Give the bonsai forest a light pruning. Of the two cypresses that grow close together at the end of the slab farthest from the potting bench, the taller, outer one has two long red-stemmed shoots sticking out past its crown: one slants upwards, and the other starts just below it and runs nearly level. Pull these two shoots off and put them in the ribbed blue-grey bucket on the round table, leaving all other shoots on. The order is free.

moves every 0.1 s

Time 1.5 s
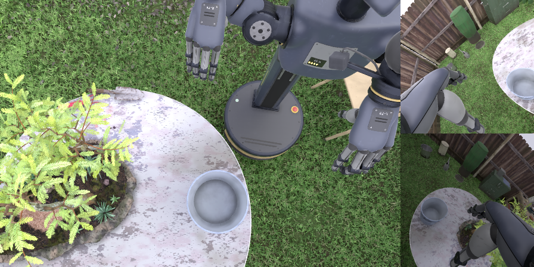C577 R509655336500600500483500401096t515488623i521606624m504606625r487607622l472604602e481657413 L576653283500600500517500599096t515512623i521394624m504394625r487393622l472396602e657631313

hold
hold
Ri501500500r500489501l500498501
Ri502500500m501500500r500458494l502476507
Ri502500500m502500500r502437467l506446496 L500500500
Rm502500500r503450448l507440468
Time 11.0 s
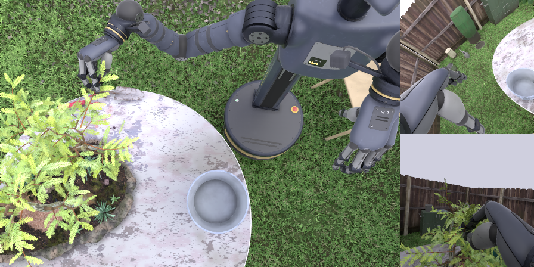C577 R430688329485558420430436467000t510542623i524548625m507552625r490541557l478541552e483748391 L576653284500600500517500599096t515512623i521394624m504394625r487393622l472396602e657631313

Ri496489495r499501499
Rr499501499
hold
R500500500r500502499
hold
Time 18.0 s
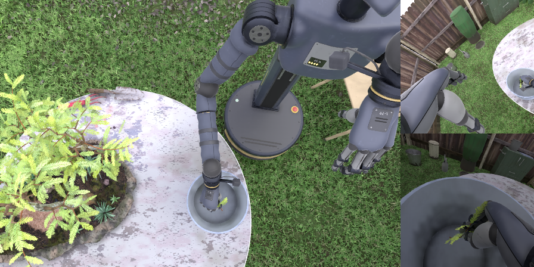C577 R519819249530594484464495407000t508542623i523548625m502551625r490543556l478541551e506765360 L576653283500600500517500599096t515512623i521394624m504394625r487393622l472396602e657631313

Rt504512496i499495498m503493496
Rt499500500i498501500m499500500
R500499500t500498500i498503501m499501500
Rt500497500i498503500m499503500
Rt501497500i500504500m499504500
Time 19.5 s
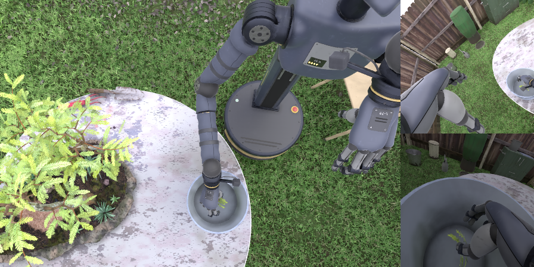C577 R519819249530594484464495407046t515516624i524577625m506577625r490541565l479539558e506765360 L576653283500600500517500599096t515512623i521394624m504394625r487393622l472396602e657631313

Rr500499501
Rl500500501
R500499500r500499501
hold
hold
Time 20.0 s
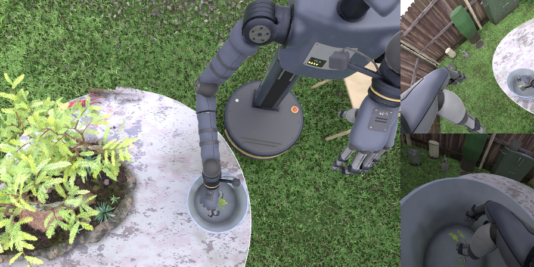C577 R519819249530594484464495407046t515516624i524577625m506577625r490540566l479539560e506765360 L576653283500600500517500599096t515512623i521394624m504394625r487393622l472396602e657631313

R500497500
R500493500
R500486501499499500500
R499478501
R497468503499499500500
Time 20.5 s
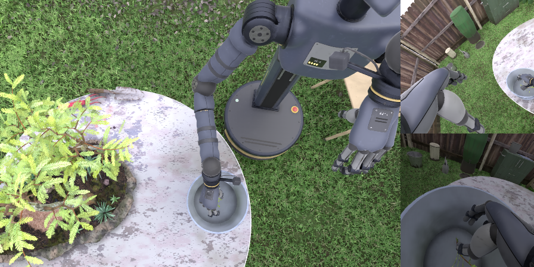C577 R519811250530594483465494407046t515516624i524577625m506577625r490540566l479539560e504764361 L576653283500600500517500599096t515512623i521394624m504394625r487393622l472396602e657631313

R495457505498499499500e485492507
R491452508496500500500e483492512
R488452511494500500500e481490517
R483454515491500500500e480489523
R479457519489501500500e480489531
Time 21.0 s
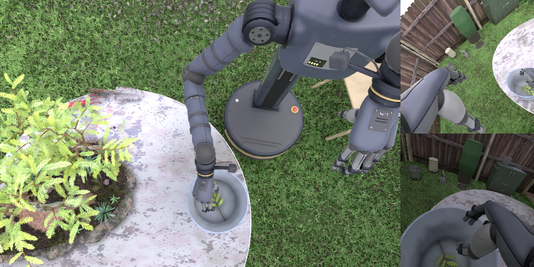C577 R512785255529591472465483408046t515516624i524577625m506577625r490540566l479539560e494759368 L576653283500600500517500599096t515512623i521394624m504394625r487393622l472396602e657631313

R475463523487502499500e481489538
R471468526485502499500e484488544
R469473529483503500500
R468478529483504500500
R468483529483504500500
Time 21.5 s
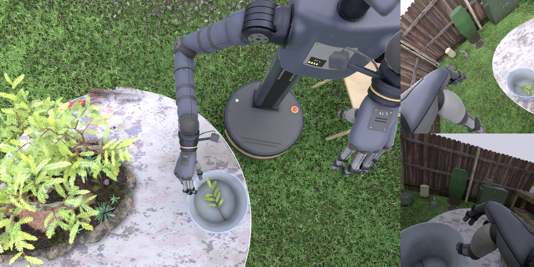C577 R495769269527578444460457419046t515516624i524577625m506577625r490540566l479539560e487753393 L576653284500600500517500599096t515512623i521394624m504394625r487393622l472396602e657631312

R467485529483504500500
R468484529483505500500
R469483529483506501500
R470483530483507501500
R471482530483508501500
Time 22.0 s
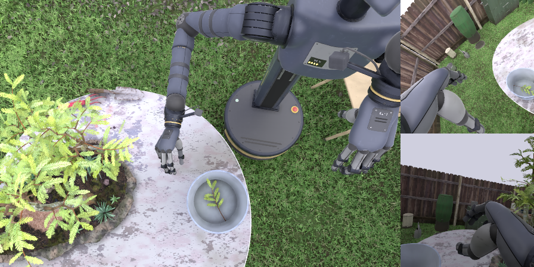C577 R478759284519556420453433442046t515516624i524577625m506577625r490540566l479539560e490748414 L576653284500600500517500599096t515512623i521394624m504394625r487393622l472396602e657631312

R473480530484509501500
R475479529485510502500
R478478528486511502500
R480477527486511502500
R482475526487512503500
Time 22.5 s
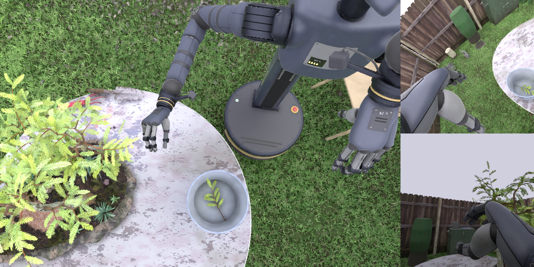C577 R464745300500532405448419472046t515516624i524577625m506577625r490540566l479539560e503752425 L576653284500600500517500599096t515512623i521394624m504394625r487393622l472396602e657631312

R483473525488513503500
R484472522488513502500
R484471518488513502500
R484469514488514502500
R484466509488514502500
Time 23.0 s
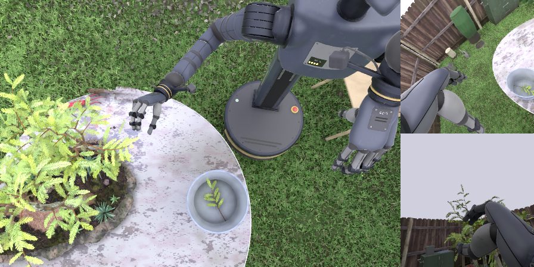C577 R454728310474510404448415505046t515516624i524577625m506577625r490540566l479539560e520766419 L576653284500600500517500599096t515512623i521394624m504394625r487393622l472396602e657631312

R486468504489512502500
R489473500492510502500
R493481498495507501500
R497491499
hold
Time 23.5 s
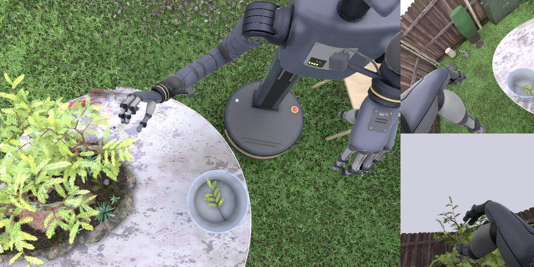C577 R449717310462500407452415520046t515516624i524577625m506577625r490540566l479539560e527774401 L576653283500600500517500599096t515512623i521394624m504394625r487393622l472396602e657631313

hold
hold
R496500488
R491499475
R488499467
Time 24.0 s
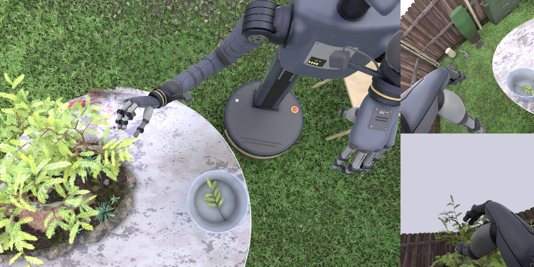C577 R447717304462499407452415520046t515516624i524577625m506577625r490540566l479539560e524775396 L576653284500600500517500599096t515512623i521394624m504394625r487393622l472396602e657631312

R487499465
R490499472
R493499482
R497499491
R498499495
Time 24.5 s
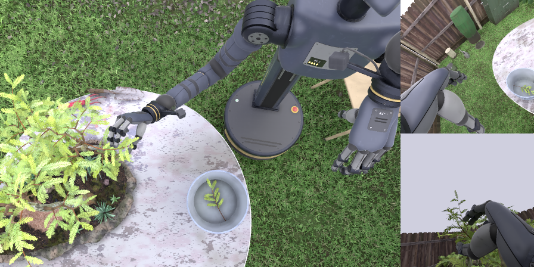C577 R442717292462499407452415520046t515516624i524577625m506577625r490540566l479539560e519775384 L576653284500600500517500599096t515512623i521394624m504394625r487393622l472396602e657631312

hold
hold
hold
hold
Rt500504500i500496500m500495500
Rt500505500i500495500
